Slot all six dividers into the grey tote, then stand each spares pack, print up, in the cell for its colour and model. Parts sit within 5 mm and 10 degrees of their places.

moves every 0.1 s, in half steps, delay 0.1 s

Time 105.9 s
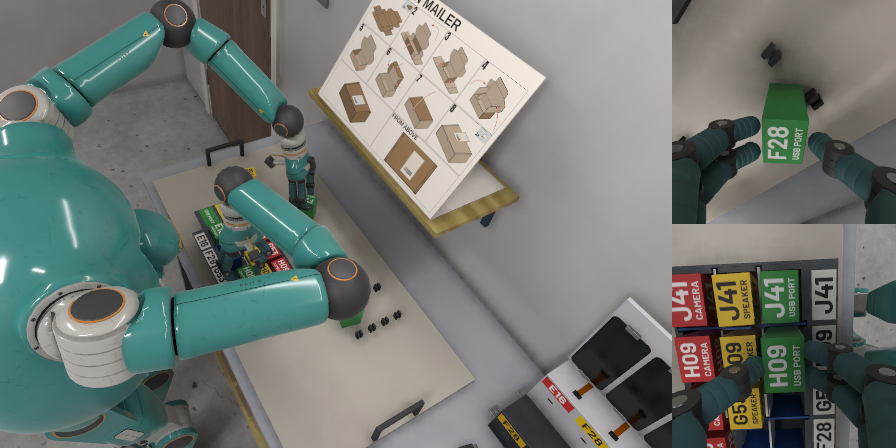C549 R480722403507599487414499449028t500477645i512522646m488522646e522655354 L509729468524597493528500596036t500527645i512474647m488474647e436629489

R500514500t500503499i500497499m500498499 Lt500495500i500505500m500505500
Rt500499500i500501500m500501500 Lt500500501i500505500m500506500
R500500500t500498500i500502500m500502500 Lt500497499i500502499m500503499
R502496501t500497500i500503500m500503500 L500498500t500491497i500505498m500505498
R505484499500504500500t500496500i500504500m500504500 L500486500t500486495i500508497m500508497
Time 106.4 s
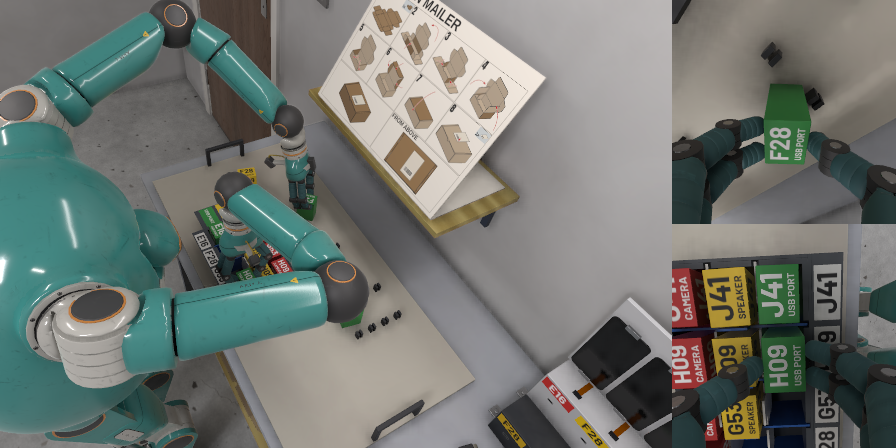C549 R479725404507599487414499449032t500475645i512524647m488524646e522657354 L509729468524597493528500596030t500525646i512478647m488478647e436629489

R514474497503510499500t500496500i500504500 L500466500t500486495i500509497m500509497
R535478493504528498500t500495500i500505500m500505500 L499436497500504500500i500510497m500510497
R558488488507550497500 L494416494499512502500
R584494485510574494500 L487422487499532502500
R603498480510590494500 L480442479500556500500
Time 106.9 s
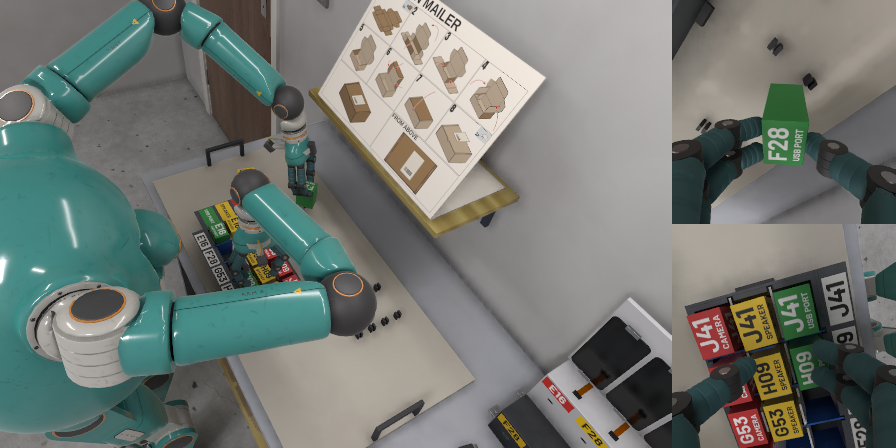C549 R489720402505599489403503475044t500469645i512530647m488530646e524654347 L508715467523597491534500594027t500523645i512478646m488478647e432623490

R611500478512598496500 L472470472500576500500
R613500479511598497500e503492425 L467490466499590502500
R613504479510598499500e500494437 L465500465499596502500
R611506478510598499500e498498448 L465498465498596499500
R604516478507592500500 L463504464498596499500
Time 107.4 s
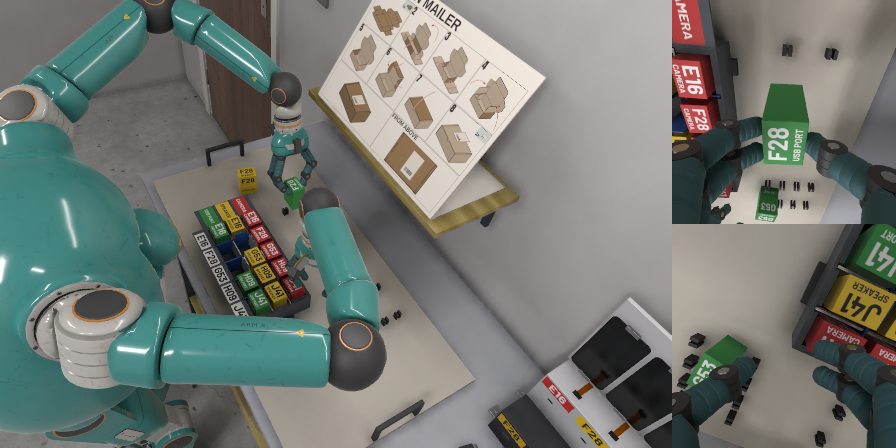C549 R519721396501600496421504561045t500469645i512530647m488530646e526653327 L500709459511597478589500545027t500523645i512478646m488478647e427625494

R595518482507582500500 L466500463500598500500e515514495
R570516488505560499500 L467500462500598500500e521510489
R543512491503536499500 L467498462500596500500e522510487
R518506497503518499500 L464502462500596500500e523510486
L464502462500598500500e526508483
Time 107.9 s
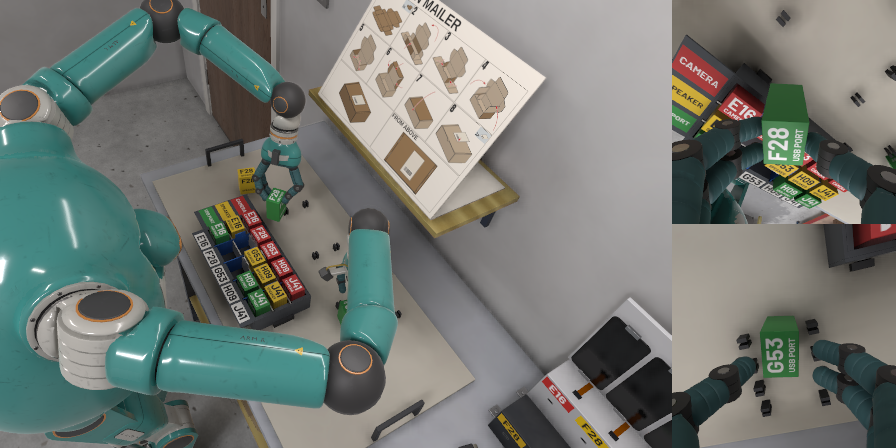C549 R537724392500600500465500594045t500469645i512530647m488530646e525655320 L491709450492597477594499467027t500523645i512478646m488478647e431630493

R500500500 L465500461500598500500e527506481
L465500461500596500500e526502480
L465498461500596500500e525498478
L465500461499596502500e525500478
L465500461499596502500e523498477
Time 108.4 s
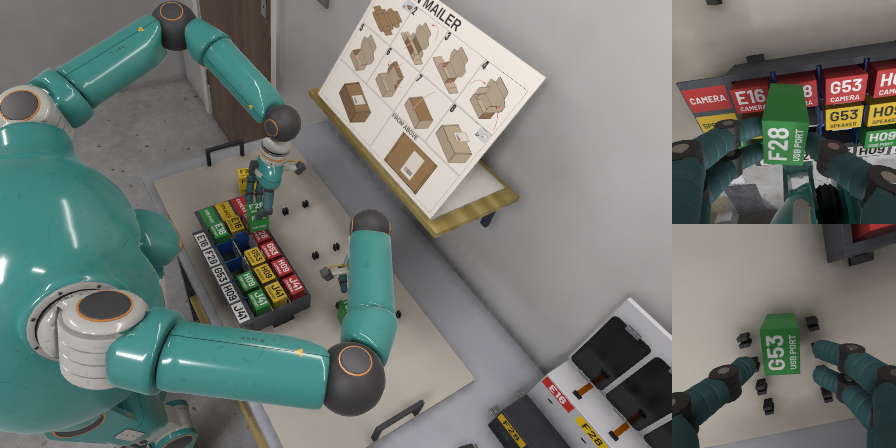C549 R538725392500600500468500595045t500469645i512530647m488530646e525655319 L480709439477597494524500403027t500523645i512478646m488478647e437631488

L464500460500596500500e522496476
L463502461500596500500e521494477
L463504461500594500500e521496477
L466506463500588500500e518498478
L470506468500580500500e515496479
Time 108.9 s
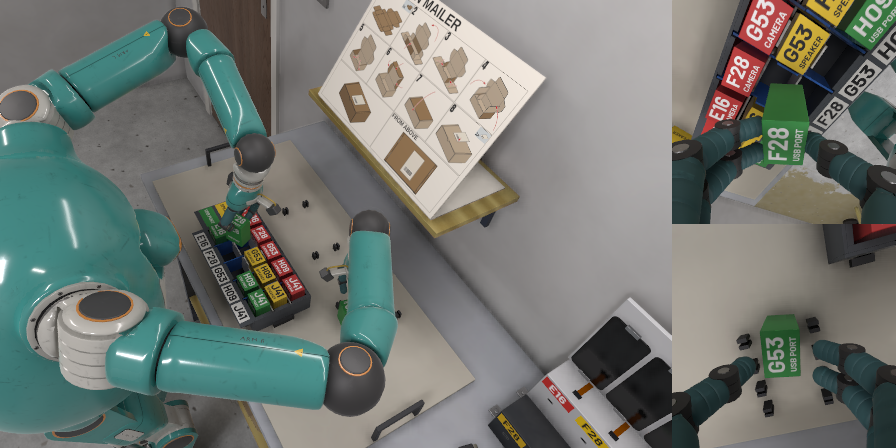C549 R537725392500600500467500595045t500469645i512530647m488530646e525656319 L471710430480597513446500416027t500523645i512478646m488478647e443630482

L477508477499558502500
L485506486499536502500
L494500494500516500500
hold
L498500499500500500500
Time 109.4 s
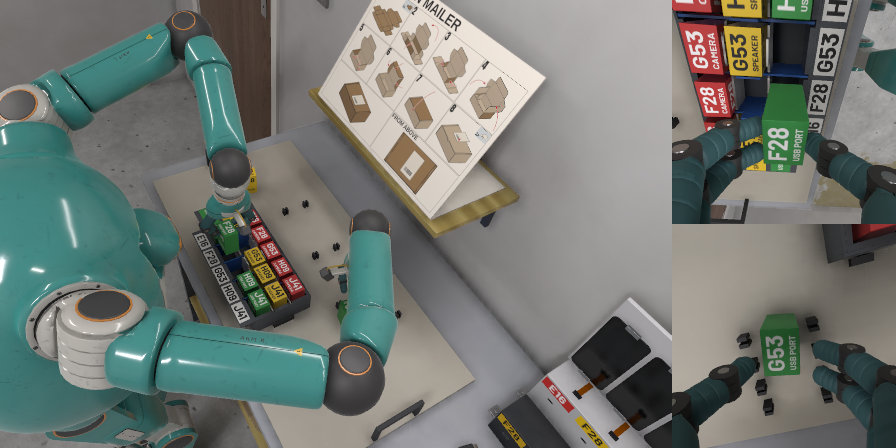C549 R538725392500600500467500595045t500469645i512530647m488530646e525655319 L466711425488597520414500449027t500523645i512478646m488478647e446630478

L500500500
hold
L500502504500500500500
L496506507500502500500
R499506497497500501500 L496506507
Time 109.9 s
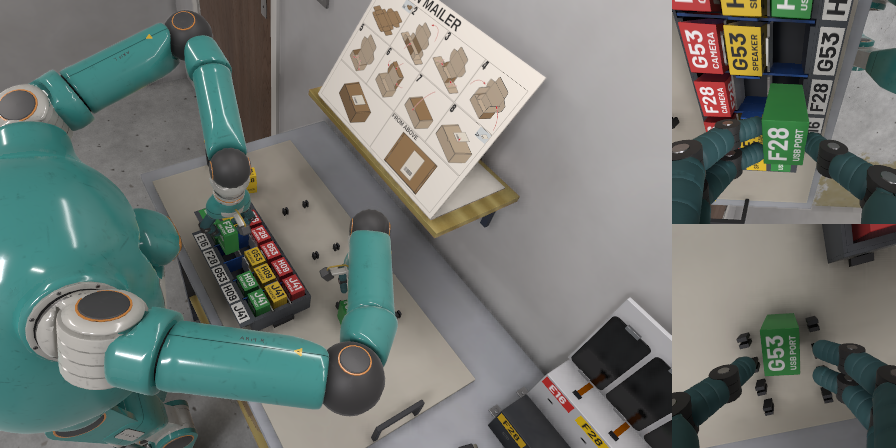C549 R538725392500600500467500595045t500469645i512530647m488530646e525655319 L466711425488597521414500450027t500523645i512478646m488478647e446630479

R499512495 L498508503500502500500
R498516496 L499520502
R498516499t500503500i500496500m500496500 L499536502
R500512500t500504500i500495500m500495500 L500548500
R502508501t500504500i500495500 L502552501501500498500
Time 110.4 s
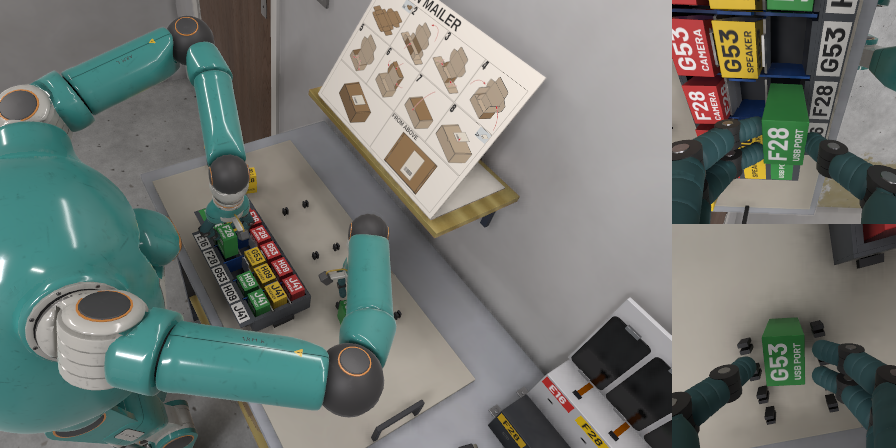C549 R537728391500600499467501595042t500470645i512529647m488529646e525657320 L465717426488597521413500451027t500523645i512478646m488478647e446633479

R500504500t500504500i500495500m500495500 L502548501
Rt500504500i500495500m500495500 L500540500
Rt500504500i500495500m500495500 L498530499
Rt500504500i500495500m500495500 L500520500t500491497i500508498m500508497
Rt500501500i500498500m500499500 Lt500497499i500503499m500503499
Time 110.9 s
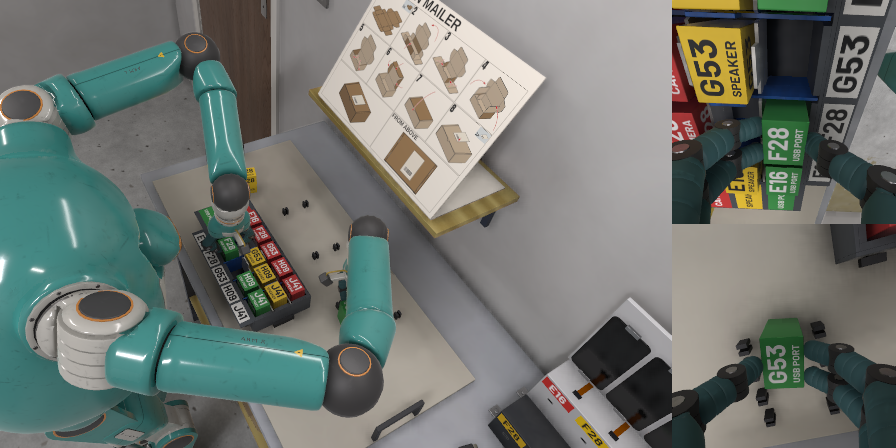C549 R537729391500600499467501595031t500475645i512523647m488523647e525657320 L465728426489597521413500451027t500523645i512478646m488478647e449640478

R500498500t500506498i500495498m500496498 L500500500t500501500i500499500m500499500
R500486500t500512496i500492497m500492497 Lt500502500i500498500m500498500
R500466500500498500500t500513496i500491497m500491497 L500494500t500503500i500497500m500496500
R496434502500496500500t500513496i500490497m500491498 L501482503t500504500i500496500m500496500
R488410504500490500500 L499468509500496500500i500496500m500495500
